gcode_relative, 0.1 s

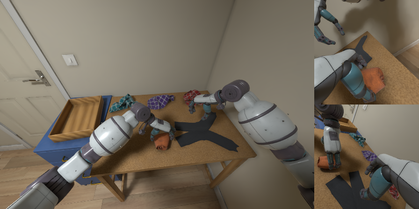R 634 -303 994, 0 0 -100, 82 57 0, 55, tips 21 20 153, 30 96 155, 6 96 154. L 576 -82 865, 0 1 -100, -3 100 1, 98, tips 21 1 153, 30 -117 155, 6 -117 154. Base. Head -6 41. Camera 167 -8 1505, 75 -8 -66, -10 -99 0

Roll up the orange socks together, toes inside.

T1 G91 G1 X0.0 Y0.0 Z0.0 A0.0 B0.0 C0.0 S55.6
T2 G91 G1 X0.2 Y0.5 Z-7.1 A0.0 B0.0 C0.0 S110.8
T2 M100 (middle) 0.0 -0.9 0.0
